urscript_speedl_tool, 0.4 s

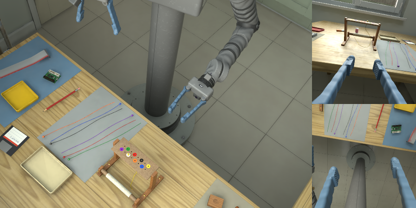R -139 800 846, 0 100 0, -93 0 37, 124. L 157 1073 670, -65 18 -74, -75 0 66, 45. Camera 1937, 6 83 55, 100 -7 0

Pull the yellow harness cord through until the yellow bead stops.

speedl(in_tool([0.000, 0.000, 0.000, 0.00, 0.00, 0.00]), a=5) # right
rq_move(0) # right
speedl(in_tool([0.064, 0.000, -0.030, 0.00, 0.00, 0.00]), a=5) # left
rq_move(162) # left
